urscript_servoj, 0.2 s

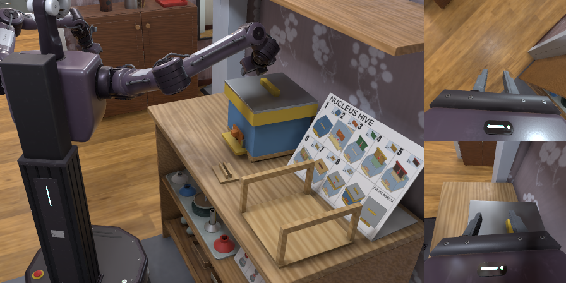R joints 60 141 -58 81 -66 65 34, 216 -665 297, 76 19 -62, 40 -89 22, 60. L joints 114 17 -120 68 -56 17 127, 687 90 97, 38 -14 -92, -34 -94 0, 34. Torso joints 600. Base. Camera -1256 -646 900, 85 7 -53, 9 -100 1
servoj([1.0531, 2.4549, -1.0043, 1.4173, -1.1473, 1.1341, 0.5906]) # right
rq_move(116) # right
servoj([1.9898, 0.2948, -2.0975, 1.1878, -0.9751, 0.2911, 2.2190]) # left
rq_move(177) # left
set_torso([0.600])
set_base([0.000, 0.000, 0.0000])

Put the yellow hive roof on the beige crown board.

servoj([1.2975, 2.5029, -0.9581, 1.6568, -1.1554, 0.9744, 0.7188]) # right
servoj([1.9882, 0.2935, -2.0985, 1.1844, -0.9743, 0.2919, 2.2178]) # left
set_base([0.000, 0.000, -0.0001])
